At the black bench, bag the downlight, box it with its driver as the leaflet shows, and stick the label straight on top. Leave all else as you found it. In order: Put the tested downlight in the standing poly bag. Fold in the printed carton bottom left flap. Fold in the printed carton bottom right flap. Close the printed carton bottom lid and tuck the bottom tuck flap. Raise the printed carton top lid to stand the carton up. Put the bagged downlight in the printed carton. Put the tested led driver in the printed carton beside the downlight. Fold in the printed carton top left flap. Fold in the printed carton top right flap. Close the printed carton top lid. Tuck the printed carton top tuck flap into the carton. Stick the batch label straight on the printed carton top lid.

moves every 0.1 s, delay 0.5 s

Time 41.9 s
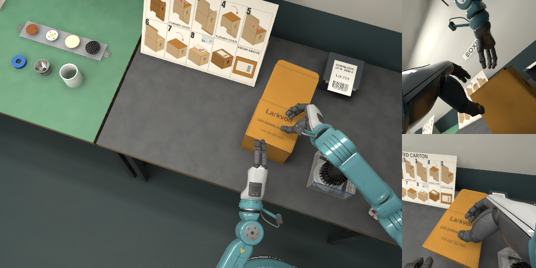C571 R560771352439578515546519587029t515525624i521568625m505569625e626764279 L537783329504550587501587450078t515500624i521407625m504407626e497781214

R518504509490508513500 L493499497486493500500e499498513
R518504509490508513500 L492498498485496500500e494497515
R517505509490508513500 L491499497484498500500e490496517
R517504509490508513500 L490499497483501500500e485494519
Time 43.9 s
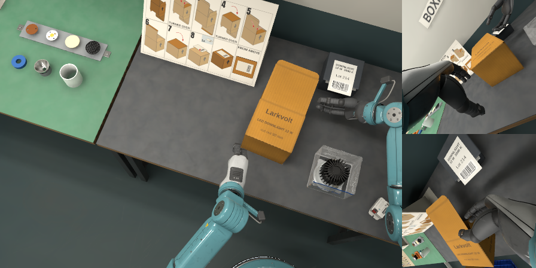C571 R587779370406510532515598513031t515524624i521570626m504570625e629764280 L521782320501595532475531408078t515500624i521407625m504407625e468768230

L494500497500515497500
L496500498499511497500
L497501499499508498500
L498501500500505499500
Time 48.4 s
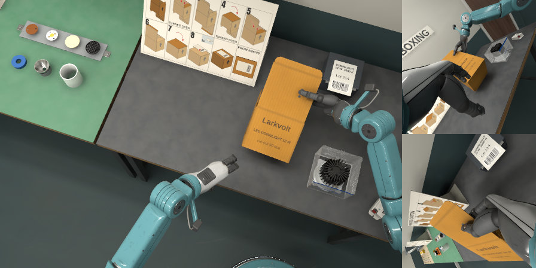C571 R568760368409501541521587545000t515538624i521548625m502549625e628768274 L511775312524595520427531439078t515500624i521407625m504407625e444746229

R493496488518500493500
R492499486517500493500
R491502484517500493500
R490506481517499493500e503510478
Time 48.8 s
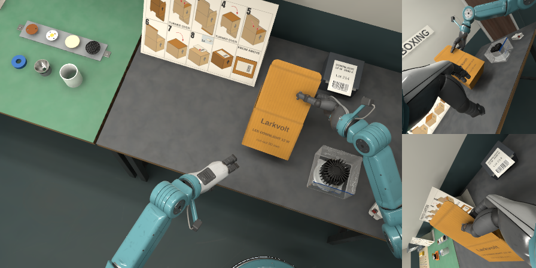C571 R565754364408501540529570565000t515538624i521548625m502549625e629771270 L511775312524595520427531439078t515500624i521407625m504407625e444746229

R490509478517500493500e507509476
R489514474517500493500e507509473
R487517470517499494500e501510467
R488518473514499494500e495509468 L499500500
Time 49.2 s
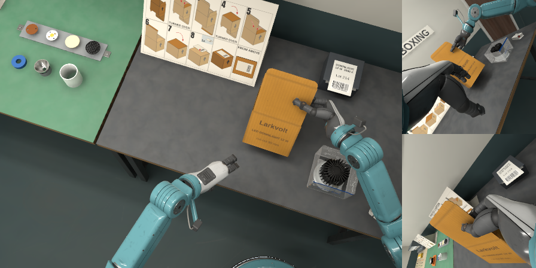C571 R562754358408501540535547581000t515538624i521548625m502549625e629775262 L511775312524595520427531439078t515500624i521407625m504407625e444746229

R490515479512500495500e492507472
R492514482510500496500
R493514484509500497500
R495512487507500498500
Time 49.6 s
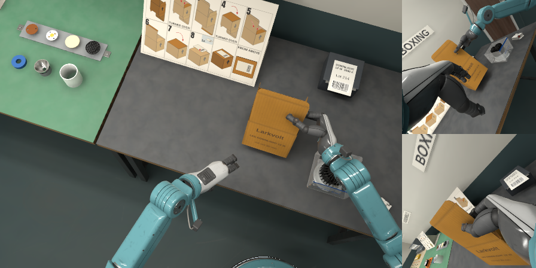C571 R557759347408500539538522590000t515538624i521548625m502549625e631779250 L511775312524595520427531439078t515500624i521407625m504407625e444746229

R496509491504500498500
R498506495502500499500
Rm503489494
hold
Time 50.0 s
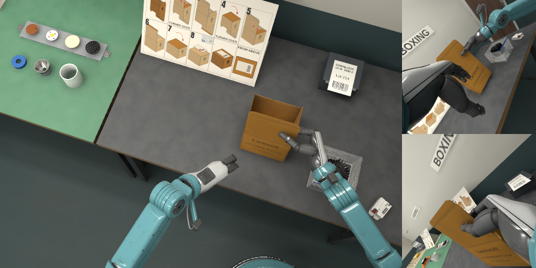C571 R553765339408500539539505592000t515538624i521548625m502549625e627781239 L510775312524595520427531439078t515500624i521407625m504407625e444746229

hold
hold
hold
R500502501500500499500t501515494i499491496m502494497
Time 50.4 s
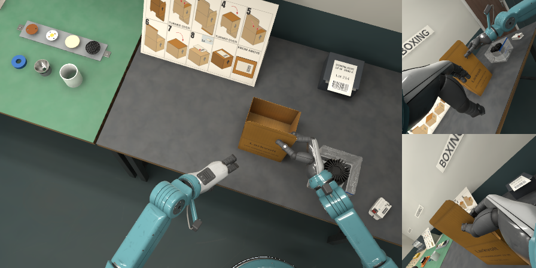C571 R552767336408500539539500592000t515538624i521548625m502549625e626782236 L510775312524595520427531439078t515500624i521407625m504407625e444746229

Rt501500500i500501500m500499500
Rt500499500m500501500
Rt500499500i500501501m499502500
Rt499499499i500501500m500503499
R500501500t499498499i500502500m500503499
R500500500t499492500i500509500m500512500
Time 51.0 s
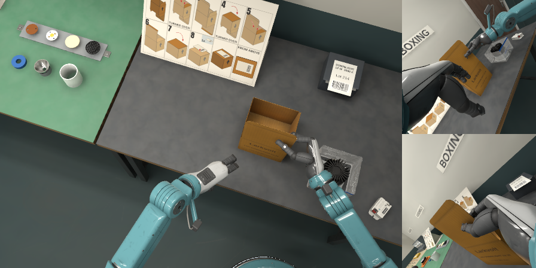C571 R552767336408500539539500592000t515537624i522548625m502549625e626782236 L510775312524595520427531439078t515500624i521407625m504407625e444746229

Rt499485500i500522500m500512500
Rt500482500i499526498m501514500
Rt500482500i499522499m501515500
Rt500483500i500518500m502517501
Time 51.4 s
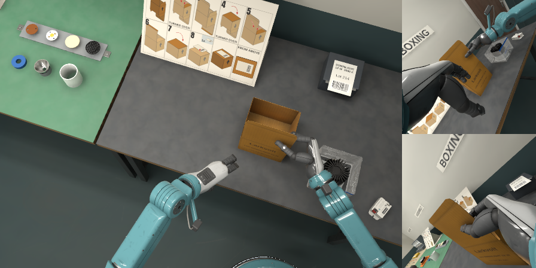C571 R552768336408500539539500592000t516535624i522549625m502551625e626782236 L510775312524595520427531439078t515500624i521407625m504407625e444746229

Rt500483500i500516501m502520501
Rt500489500m501517500
Rt501496500
Rt500501500
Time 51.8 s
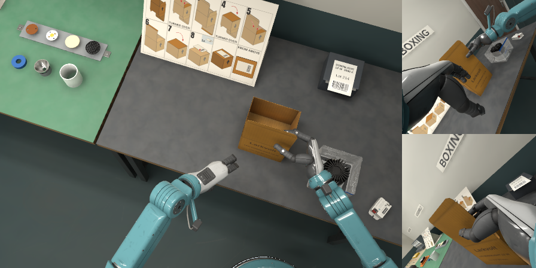C571 R552768336408500539539500592033t515520624i521570625m502565625e626782236 L510775312524595520427531439078t515500624i521407625m504407625e444746229

Rt500502500m500501500
hold
hold
hold
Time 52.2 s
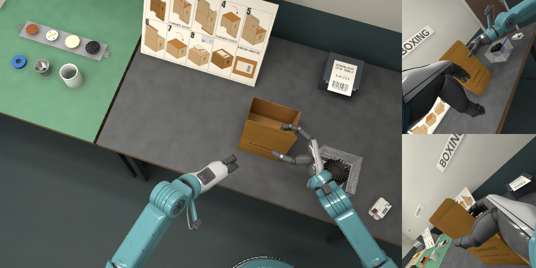C571 R552768336408500539539500592070t515502624i521588625m504587625e626782236 L510775312524595520427531439078t515500624i521407625m504407625e444746229

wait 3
R507500498
R518500494
R527500491
R530500490
R527500490500499498500
R523501492500498494500 L500500500
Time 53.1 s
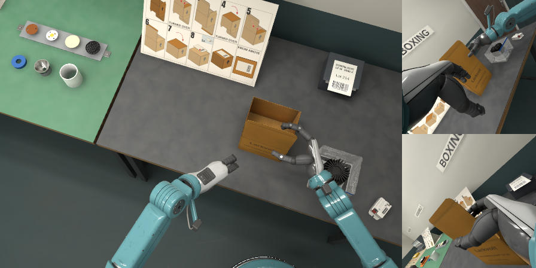C571 R553768336408500539539500592070t515504624i521589625m504589625e627782235 L510775312524595520427531439078t515500624i521407625m504407625e444746229

R518501495500496489500
R513502497500495485500
R510502499500494483500
R509502499500494482500e539478527
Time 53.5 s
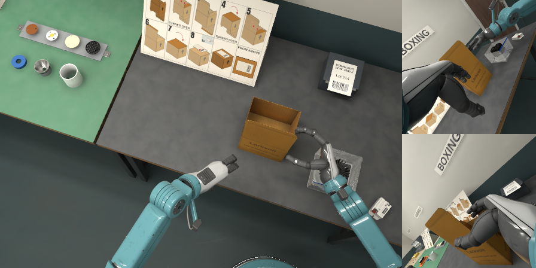C571 R565768332408501539539499592070t515504624i521589625m504589625e638780231 L510775312524595520427531439078t515500624i521407625m504407625e444746229

R509502498500494482500e537476527
R509502498500494482500e532474526
R509502498500494482500e528473525
R509502498500494482500
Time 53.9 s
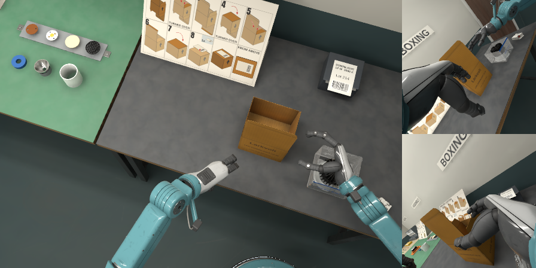C571 R571769330408520533532492594070t515504624i521589625m504589625e654775237 L510775312524595520427531439078t515500624i521407625m504407625e444746229

R509502498500493483500
R508502499501492483500
R508503499501492483500
R508503498501491484500
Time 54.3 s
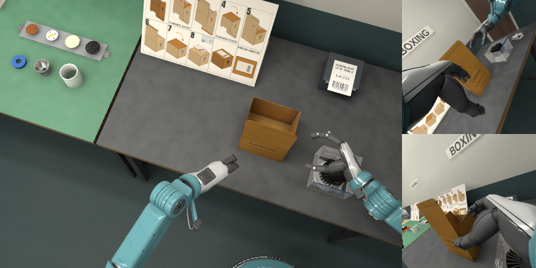C571 R575771329414544525521485597070t515504624i521589625m504589625e668764248 L510775312524595520427531439078t515500624i521407625m504407625e444746229

R508502498501491484500
R508502498501490484500
R506502499500492488500
R504501500
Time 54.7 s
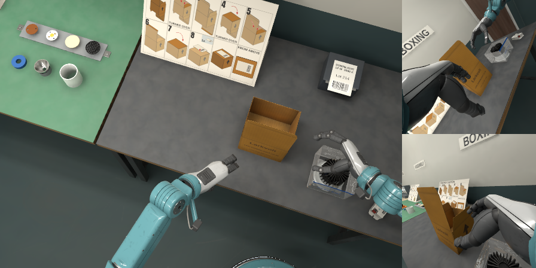C571 R579773328425564518506481598070t515504624i521589625m504589625e675753257 L510775312524595520427531439078t515500624i521407625m504407625e444746229

hold
hold
hold
R503501499501495494500
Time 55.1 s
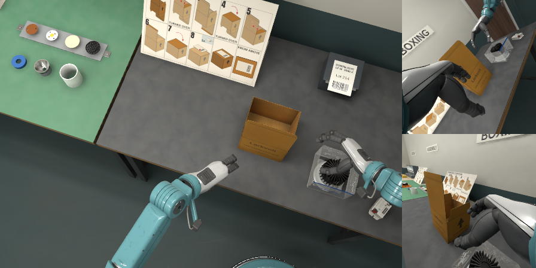C571 R583774327439578510489480597070t515504624i521589625m504589625e679744263 L510775312524595520427531439078t515500624i521407625m504407625e444746229

R506503498501490488500
R508503499501488486500
R508503499501487487500
R508503498501487487500
R508504498501486487500
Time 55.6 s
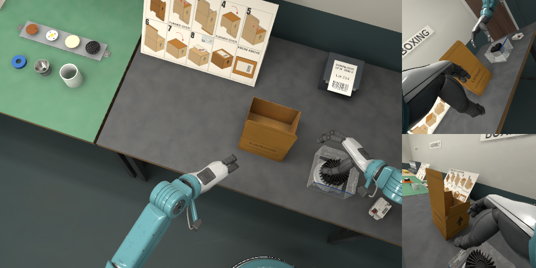C571 R583775327440579508488480597070t515504624i521589625m504589625e680742264 L510775312524595520427531439078t515500624i521407625m504407625e444746229

R507504498501486488500
R507504498501485489500
R507503498501485489500
R508503498501485490500
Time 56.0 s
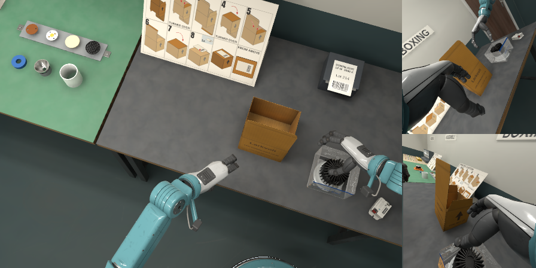C571 R587776326456590501467483593070t515504624i521589625m504589625e681735269 L510775312524595520427531439078t515500624i521407625m504407625e444746229

R508504497501484491500
R508505498501484492500
R508504498502484493500
R508504498502484493500
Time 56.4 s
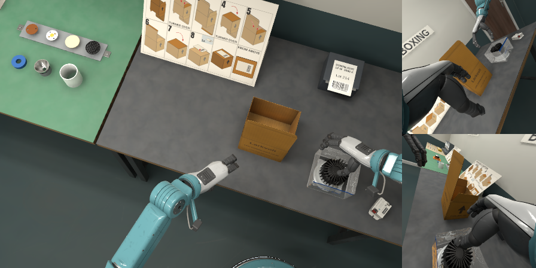C571 R591778325472596495446489583070t515504624i521589625m504589625e681731272 L510775312524595520427531439078t515500624i521407625m504407625e444746229

R509504497502483494500
R508505497501483495500
R509504498501483496500
R508504498501482497500
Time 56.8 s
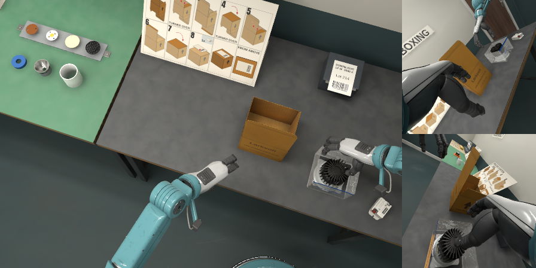C571 R594780324486599492427496568070t515504624i521589625m504589625e680729273 L510775312524595520427531439078t515500624i521407625m504407625e444746229

R509505497501482498500
R509505497501482499500e500497502
R509504497501482500500
R509504498501481501500
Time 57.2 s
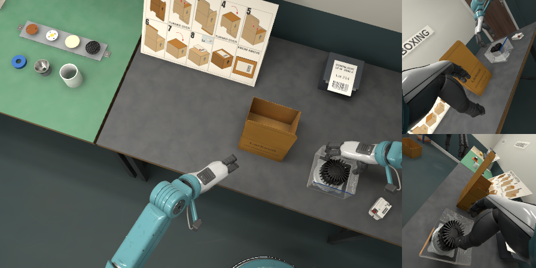C571 R599782322497600492413501549070t515504624i521589625m504589625e680728274 L510775312524595520427531439078t515500624i521407625m504407625e444746229

R509505497501481501500
R510505497501481501500
R510504497501481500500
R509504498501481500500
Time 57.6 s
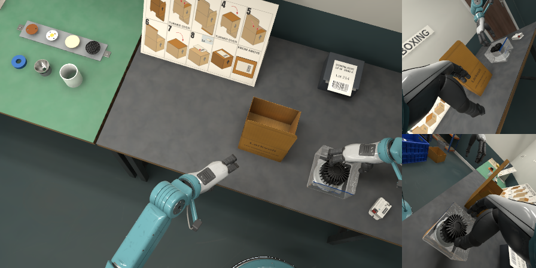C571 R602784321501600494403502524070t515504624i521589625m504589625e680727275 L510775312524595520427531439078t515500624i521407625m504407625e444746229

R509504498501481500500
R509504498500483501500
R506503498500489501500
hold
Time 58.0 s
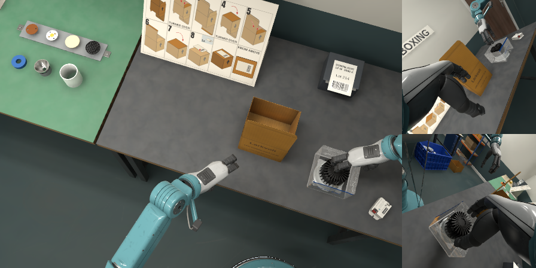C571 R607786320500600495400500496070t515504624i521589625m504589625e679729276 L510775312524595520427531439078t515500624i521407625m504407625e444746229

hold
hold
Rt500499500i500503499
Rt500490500i500513497m500507499
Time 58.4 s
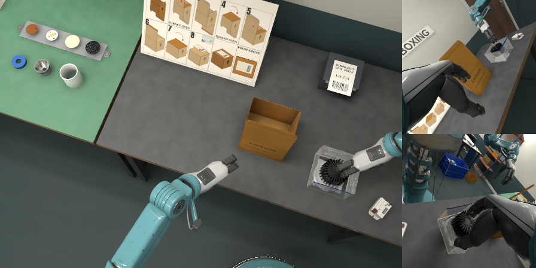C571 R610787319500600496404499471070t515504624i521589625m504589625e677730278 L510775312524595520427531439078t515500624i521407625m504407625e444746229

Rt500475494i500523492m500516496
Rt501465486i500533486m500533488
Rt502471484i500529484m500533485
Rt499482487
Rt499493492m500512492
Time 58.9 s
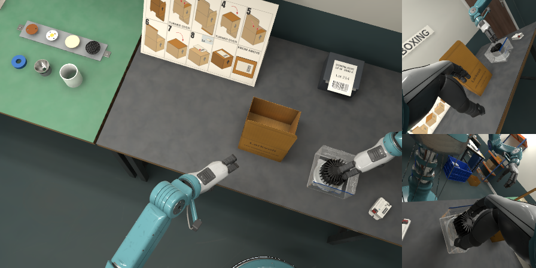C571 R610788319500600497405499470071t515503624i521590625m504589625e677730278 L510775312524595520427531439078t515500624i521407625m504407625e444746229

Ri500503498
Rt500499498
B501503497
B505510489
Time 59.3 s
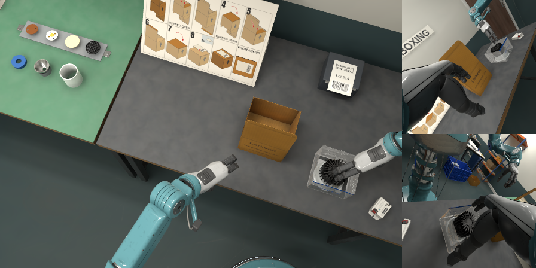C571 R610788319501600497405499470096t516468612i521625610m504623613e677730278 L510775312524595520427531439078t515500624i521407625m504407625e444746229

B511520478
R498500501 B517530466
B522538455
B526545447
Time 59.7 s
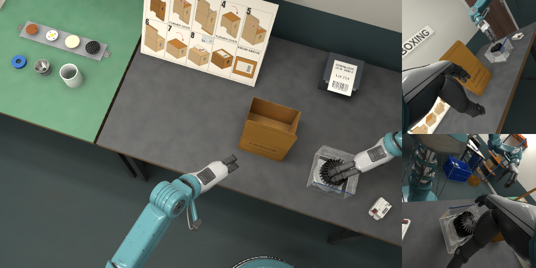C571 R610788319500600497405499470096t515464606i521630607m504630608e676730277 L510775312524595520427531439078t515500624i521407625m504407625e444746229

B530551441
B532554436
B533556434
B534556434
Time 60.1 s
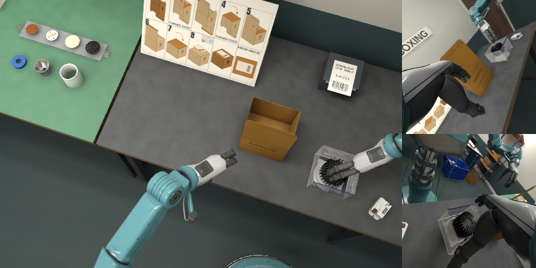C571 R608788318500600497403499477096t515464606i521630607m504630608e670730271 L508775319525595518422531445078t515500624i521407625m504407625e434746245

B533554436
B530549441
B526544448
B521537456
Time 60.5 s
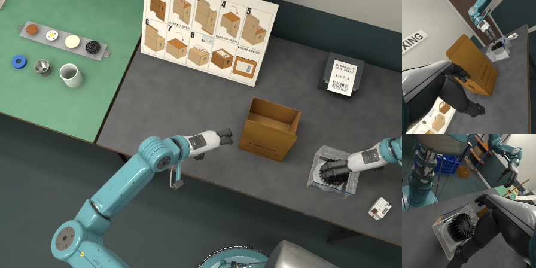C571 R604788318500600497400499496096t515464606i521630607m504630608e655730259 L505775337528595513413531461078t515500624i521407625m504407625e418746279

B516529466
B511519477
B505509489
hold
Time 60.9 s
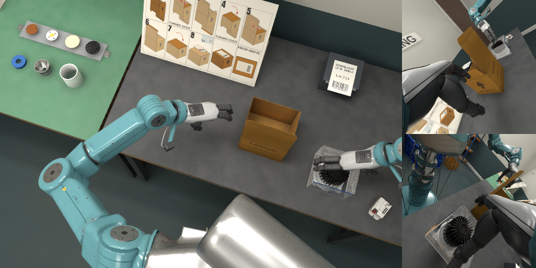C571 R599788319499600497401500514096t515464606i521630607m504630608e639730252 L506775356530595507408531478078t515500624i521407625m504407625e410746313

hold
hold
hold
hold
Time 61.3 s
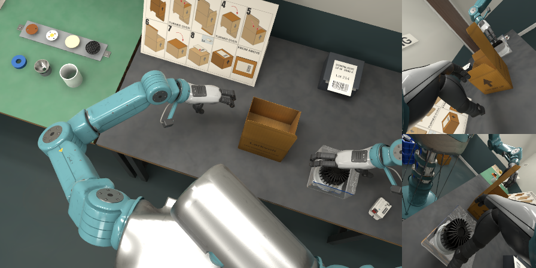C571 R597788319499600497403500524096t515464606i521630607m504630608e632730249 L508775365530595504406531486078t515500624i521407625m504407625e408746328

hold
R501514505t500501501i500499501m501499501
R501527510t500506507i500493506m501494506
R500532508t500512510i500488510m500488510
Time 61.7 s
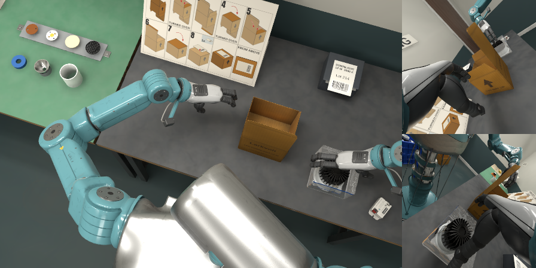C571 R597788319499600497403499524096t515464606i521630607m504630608e632730249 L508775364530595505406531486078t515500624i521407625m504407625e408746328

R500528503i500488510m500488510
R500517499500500499500t500509506i500488509m500487509
Rt500506503i500487508m500487507
Rt500504502i500486507m500487506
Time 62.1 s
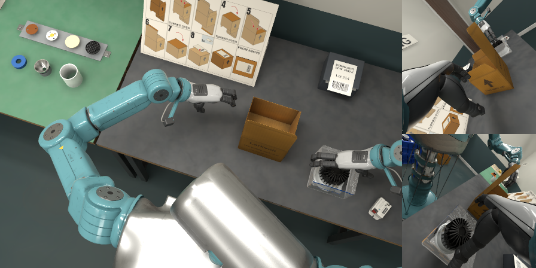C571 R597791320498600497403499523096t515464606i521630607m504630609e631733251 L508775364530595505406531486078t515500624i521407625m504407625e408746328

Rt500504502i500486505m500488504
Rt500505503i500488503m500490502
Rt500507504m500490500
Rt500508504i500491500m500488500
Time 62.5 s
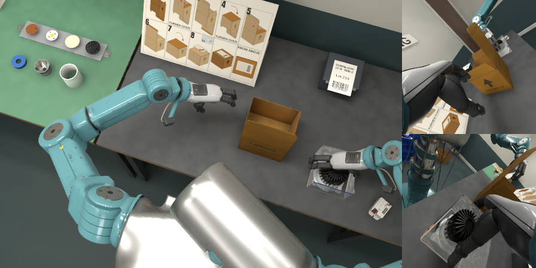C571 R598801321499600496403500523096t515476616i521616619m504615620e629736253 L508775365530595505406531486078t515500624i521407625m504407625e408746328

Rt500509504i500489500m500488500
Rt500510503i500495500m500494501
Rt500510501i500495500m500495500
Rt500509501
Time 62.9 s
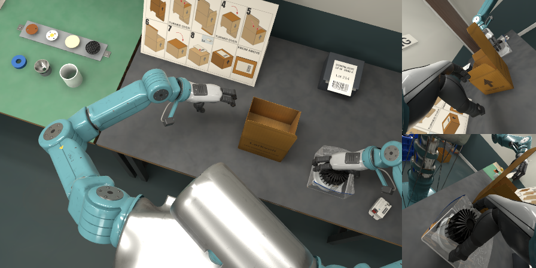C571 R598801321499600496403500524096t515482620i521599625m504601625e629736253 L508775365530595505406531486078t515500624i521407625m504407625e408746328

Rt500511500
Rt500504501i500497500
Rt500511501i500491500m500495499
Rt500519501i500486500m500491499
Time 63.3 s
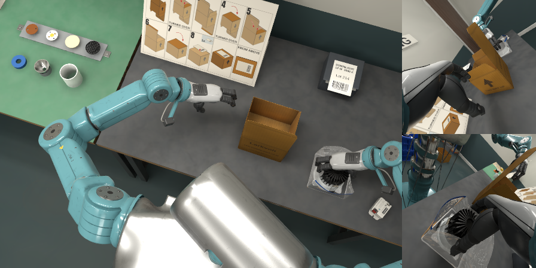C571 R598801321499600496403500524084t515491624i521590625m504589625e629736253 L508775365530595504406531486078t515500624i521407625m504407625e408746328

Rt501522501i500484500
hold
hold
hold
hold
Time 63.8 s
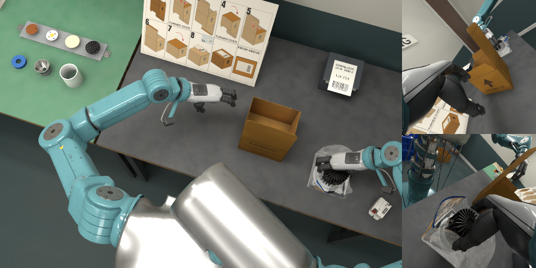C571 R598801321499600496403500524075t515498624i521588625m504589625e629736253 L508775365530595504406531486078t515500624i521407625m504407625e408746328

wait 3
R500489500
R499478501
R497469507
R493465512
R490461518
R488459521e499488520
R487459522e497487523
R487459522e495488524
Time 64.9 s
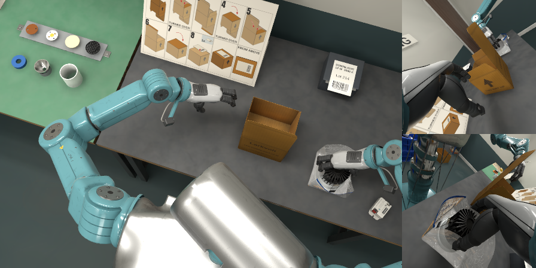C571 R597795322499600496403500524075t515498624i521588626m504588625e630734253 L508775365530595504406531486078t515500624i521407625m504407625e408746328

R487460522500499501500e494488526
R486461523
R481465524
R475470525
